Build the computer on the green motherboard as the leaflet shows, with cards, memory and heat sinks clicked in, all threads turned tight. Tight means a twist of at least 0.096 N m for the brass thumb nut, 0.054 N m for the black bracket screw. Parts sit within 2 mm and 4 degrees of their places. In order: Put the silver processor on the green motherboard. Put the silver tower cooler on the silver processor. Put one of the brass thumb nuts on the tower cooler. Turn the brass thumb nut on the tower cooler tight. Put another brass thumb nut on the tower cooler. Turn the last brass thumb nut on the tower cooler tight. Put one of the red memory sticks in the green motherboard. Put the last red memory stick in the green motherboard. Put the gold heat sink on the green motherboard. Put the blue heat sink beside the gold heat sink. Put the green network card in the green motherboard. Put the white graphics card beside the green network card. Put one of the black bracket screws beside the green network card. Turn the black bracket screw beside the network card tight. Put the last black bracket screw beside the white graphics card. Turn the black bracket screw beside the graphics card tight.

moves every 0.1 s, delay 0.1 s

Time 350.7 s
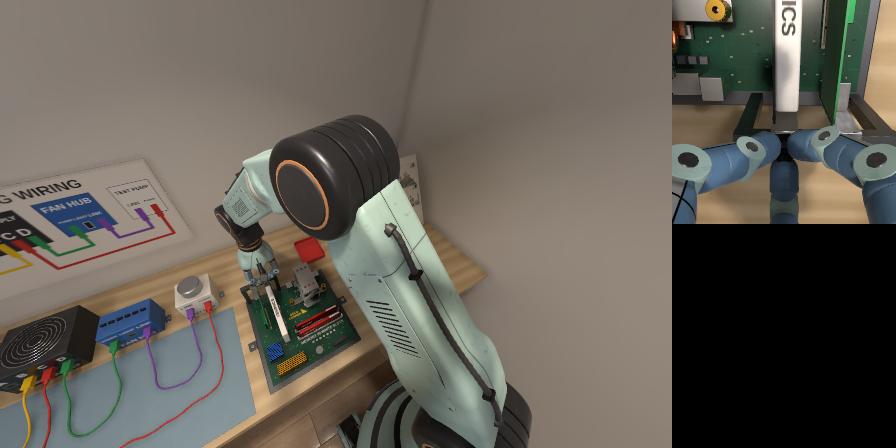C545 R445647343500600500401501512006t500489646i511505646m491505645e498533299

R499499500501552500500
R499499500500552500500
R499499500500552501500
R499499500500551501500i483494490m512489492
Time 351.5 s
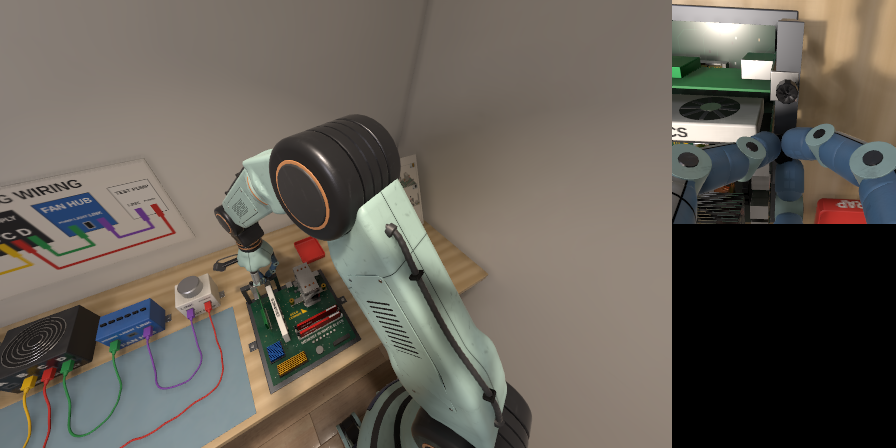C545 R445647343500600500508500600006t500489646i510501645m493509646e499532299

R500499500500552500500i484501492m509482490
R501499500500548500500t500513493i484503493m508479490
R502499499500531500500
Ri486504495m507477490
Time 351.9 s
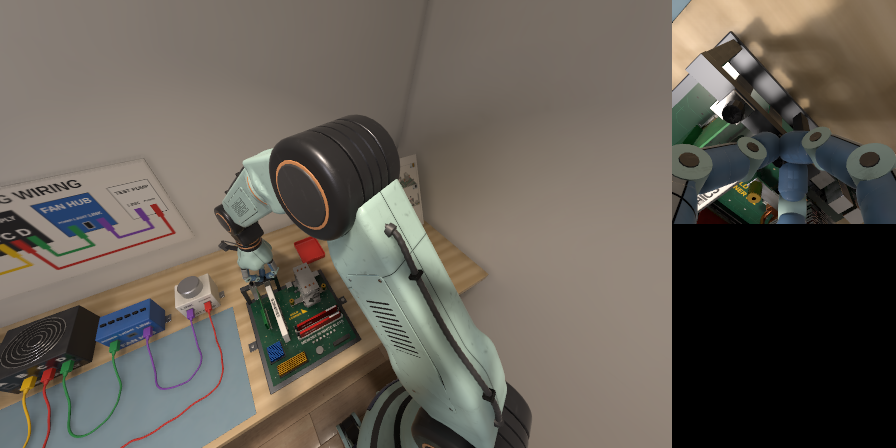C545 R444647344500600500572500570004t500489646i507500644m494511645e499533299

R502500498500502499500t500514492i487505495
hold
Ri487506495
Rt500510495i492501497m508485492
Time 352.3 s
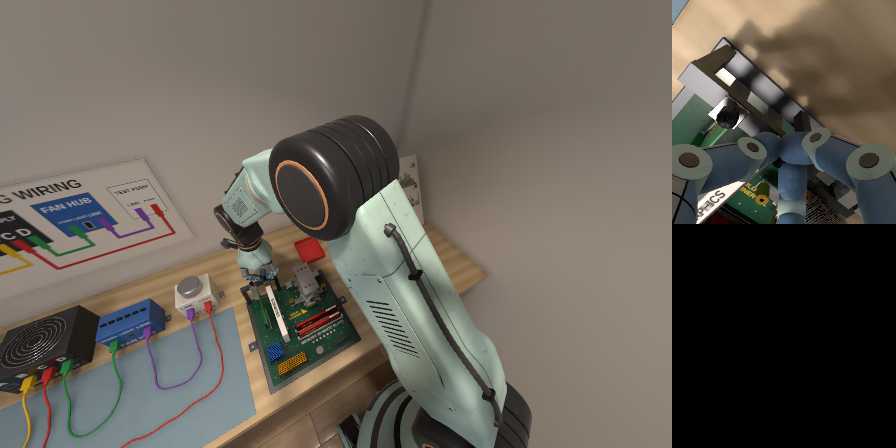C545 R444647344500600500575500566004t500489646i506504644m493510646e498533299

R501499497t500504498i498498499m502495498
R501498497500497500500t500499500i502497500m499501500
R501498497500487500500t500497499i503498499m497502500
R501499498500476500500t500496499i504499499m495502500
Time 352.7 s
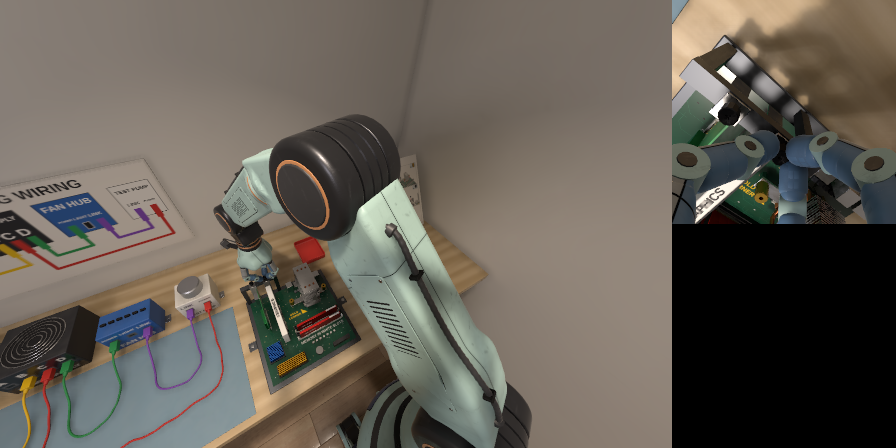C545 R444646344500600500572500569008t500487646i508506645m493511646e499532299

R501500499500470500500t500493500i508501500m491501500
R500500500500471500500t500495501i509503501m492499501
R500500500500482500500t500497501i507504502
Ri502503502m498498501
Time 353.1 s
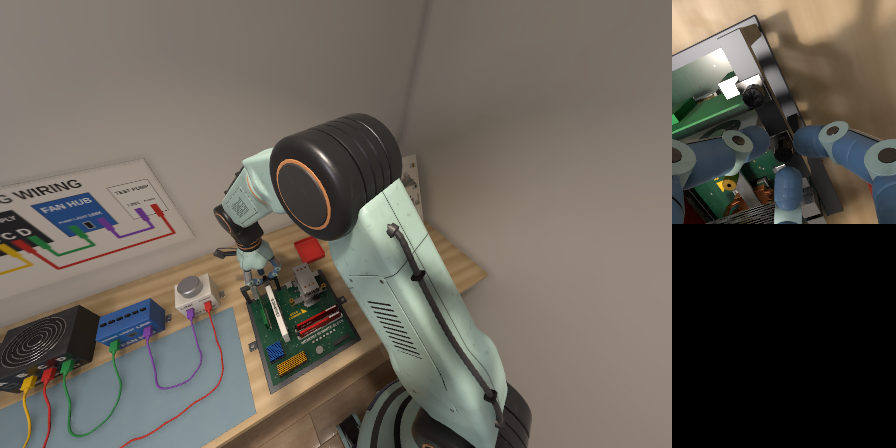C545 R444646343500600500540500592021t500481646i517507645m485512646e499532299

Rm499499500
Ri499501500
Rt500505500i495498500m504497500
Ri495497500
R500501501t500505500i495497500
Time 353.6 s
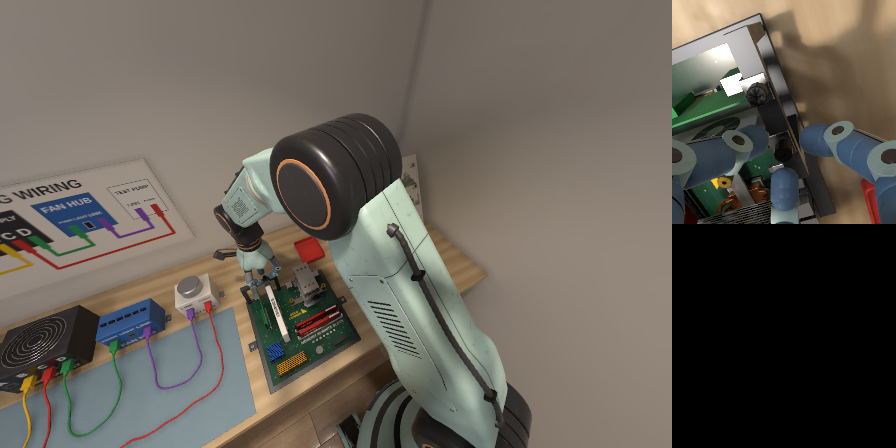C545 R445646343500600500538500593021t500482647i517510647m484510646e499532299

Rt500505500i495497500m504497500
Rt500505500i495497500m504497500
Rt500499500m504497500
Rt500507496i492495495m508495495
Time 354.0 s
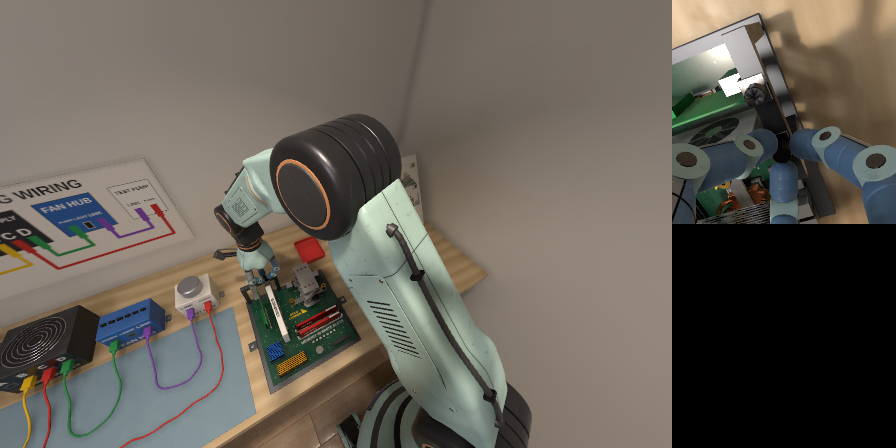C545 R445647344500600500538500592010t500487647i511506647m488507647e499532299

Rt500516491i481489486m519489487
R500500500499501500500t500524485i473485477m527485478
R500500499500506500500m527485478
R500499500500512500500t500520488i477487481m524485481
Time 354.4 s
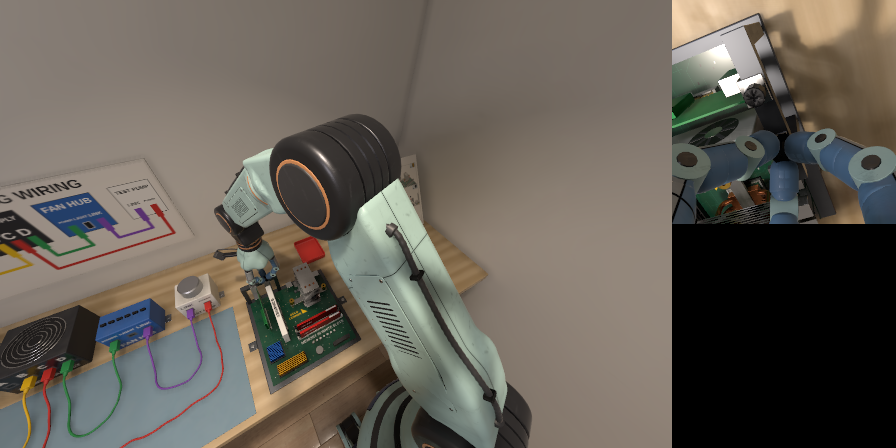C545 R445647344500600500539500592005t500488646i508504646m490506646e499532299

R501499500500514500500t500515491i482490487m518487486
R500499500500515500500
R500499500500515500500
R500499500500515500500m516486487
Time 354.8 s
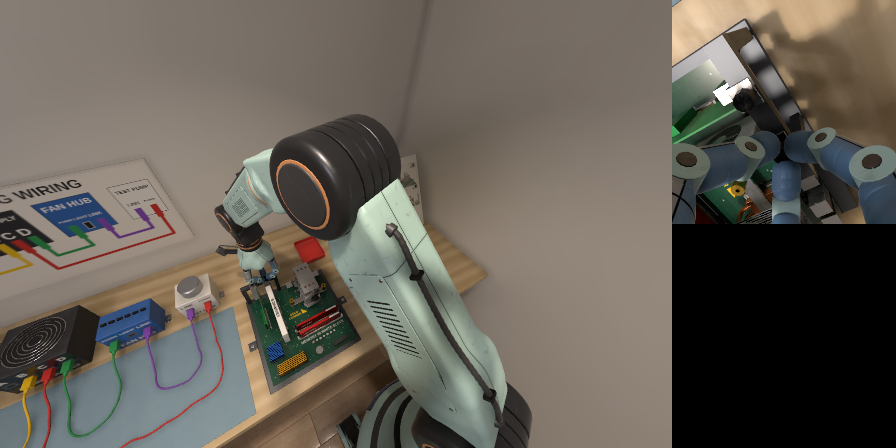C545 R445647344500600500556500583005t500488646i509504646m492507646e499532299

R500499500500515500500
R500499500500515500500
R499499500500515500500i479492486m515484487
R499499500500515500500
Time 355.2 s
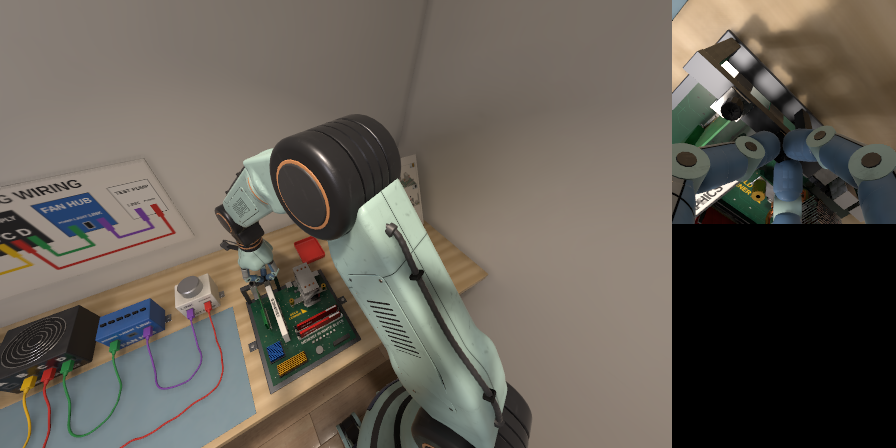C545 R445647344500600500573500568006t500488646i510503646m492508645e499532299

R500499500500515500500i479494487m515483487
R500499500500515500500t500517491i478494486m516481485
R500499499500515500500t500518490i477494485m517480484
R500499499500514500500
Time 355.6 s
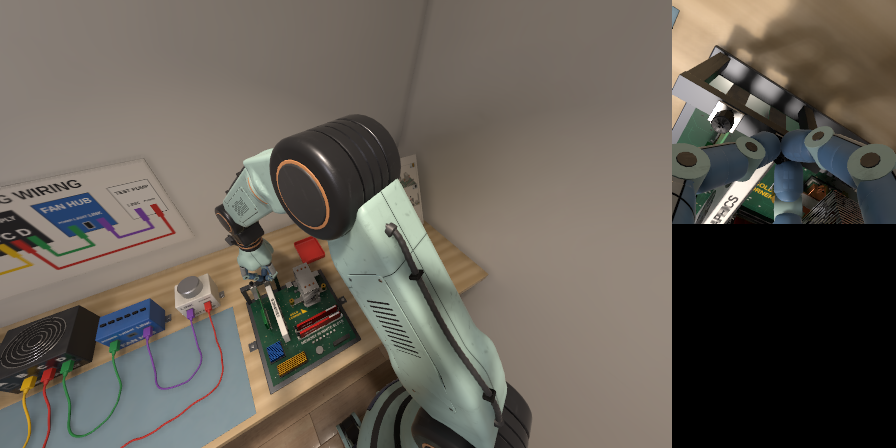C545 R445647344500600500586500550005t500489645i509502645m492508646e499533299

R500499499500509500500t500518489i476494484m518478482
Rt500520487i473493481m520475479
Rt500521487i471493480m520474478
hold
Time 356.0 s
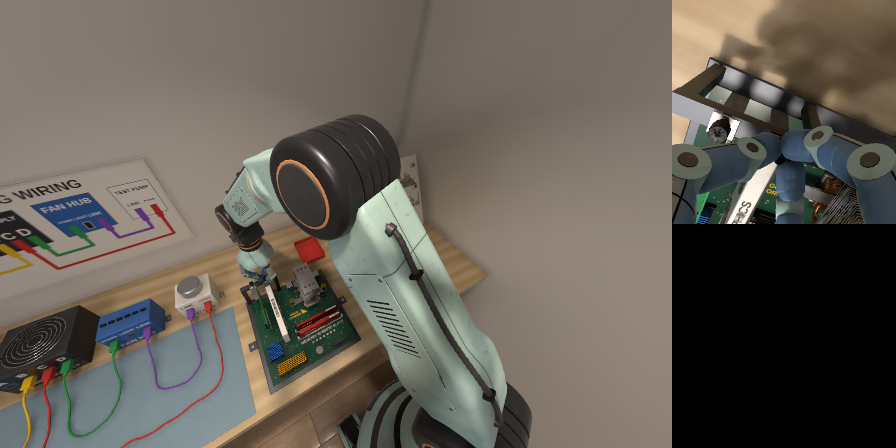C545 R445647344500600500592500538004t500490645i509501645m493509645e499533299

Ri471494480m520473478
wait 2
Rt500511494i486495492m512485490
Rt500501500i499500500m501500500
Rt500498500i502501500m498501500
Rt500496500i503502500m496501500
Rt500493500i506505500m493501500
Rt500493500i506508500m491500500
